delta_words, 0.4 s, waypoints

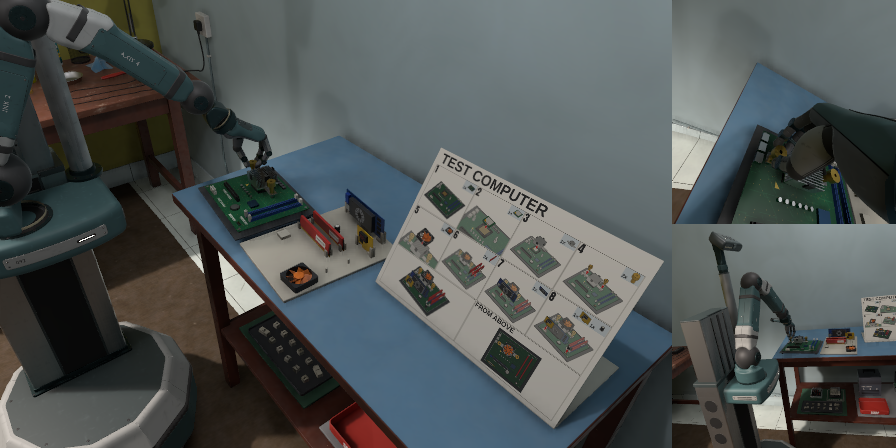R -217 667 1183, -4 99 12, 95 0 30, 12, tips 11 33 123, 23 60 125, 4 60 124. Base. Camera 735, 0 59 81, 100 0 0

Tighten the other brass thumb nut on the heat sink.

R right 1 up 1 near 1 tipaway 0 open 19t503490500i500512500m501509501 B500500499
